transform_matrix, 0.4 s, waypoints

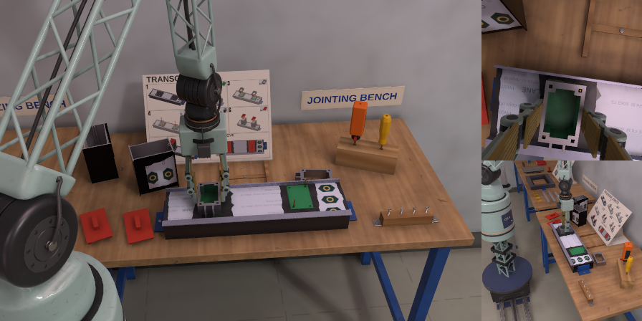R 571 130 100, 0 0 -100, 68 -73 0, 63. Base. Camera -130 -600 993, 60 52 -61, 64 -77 -3
matrix: 0.731 0.683 -0.003 0.571 0.683 -0.731 -0.001 0.130 -0.002 -0.001 -1.000 0.100; gripper: 0.063
base: 0.000 0.000 0.000

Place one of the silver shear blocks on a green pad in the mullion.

matrix: 0.726 0.688 -0.002 0.572 0.688 -0.726 0.002 0.130 0.000 -0.003 -1.000 0.099; gripper: 0.081
